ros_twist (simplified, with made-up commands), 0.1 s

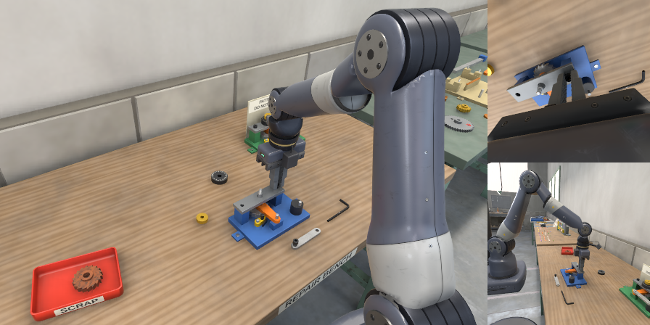R 489 -133 80, -1 0 -100, -7 -100 0, 11. Base. Camera 14 365 641, 63 -51 -59, -60 -80 5

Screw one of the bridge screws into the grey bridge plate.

twist: {linear: {x: 0.000, y: 0.000, z: 0.000}, angular: {x: 0.00, y: 0.00, z: 0.00}}
gripper: {position: 0.000}
cmd_vel: {linear: {x: 0.000, y: 0.000}, angular: {z: 0.00}}
